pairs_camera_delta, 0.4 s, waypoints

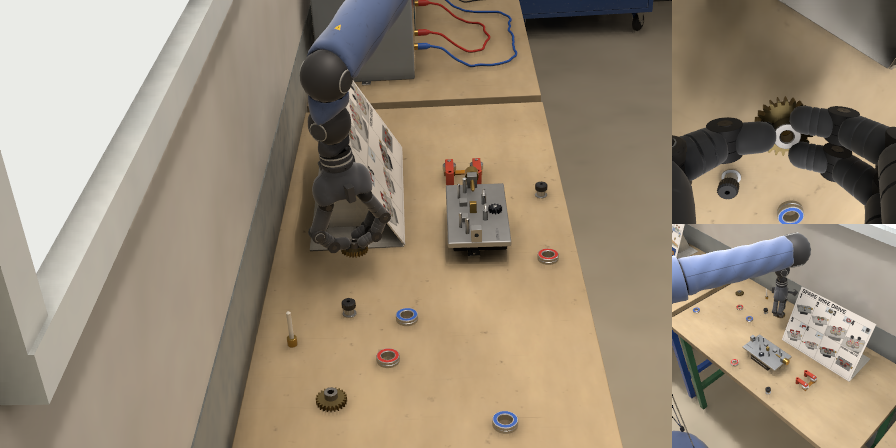R 33 39 1942, 17 82 54, 91 -34 23, 9, tips 0 -18 158, 15 14 160, -15 15 160. Base. Camera 1124, -8 -85 -52

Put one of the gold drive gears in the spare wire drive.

position x=+92 y=-20 z=-49 rotation rx=+0.4 ry=+6.0 rz=+2.7 grip=-9 thumb thumb_x=+0 thumb_y=+10 thumb_z=-5 index index_x=+0 index_y=-9 index_z=-4 middle middle_x=+0 middle_y=-10 middle_z=-5 | base forward=+0 left=+0 turn_left=+0.0
